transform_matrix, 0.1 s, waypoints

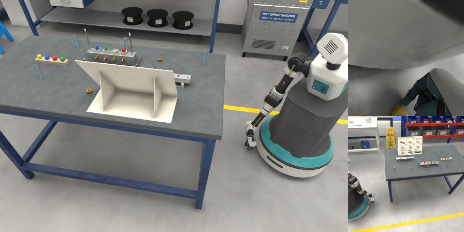R 234 -254 19, 12 -26 -96, 7 97 -25, 14, tips 15 25 124, 15 66 125, 6 43 75, -10 40 66, -22 39 60. Base. Camera 1554 245 1663, -47 -52 -71, -75 66 1
matrix: -0.990 0.067 0.124 0.234 0.033 0.966 -0.257 -0.254 -0.137 -0.250 -0.958 0.019; gripper: 0.014; thumb: 0.015 0.025 0.124; index: 0.015 0.066 0.125; middle: 0.006 0.043 0.075; ring: -0.010 0.040 0.066; little: -0.022 0.039 0.060
base: 0.000 0.000 0.000

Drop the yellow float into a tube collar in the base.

matrix: -0.991 0.069 0.115 0.234 0.036 0.964 -0.262 -0.256 -0.129 -0.256 -0.958 0.018; gripper: 0.016; index: 0.014 0.070 0.126; middle: 0.007 0.044 0.075; little: -0.021 0.039 0.060
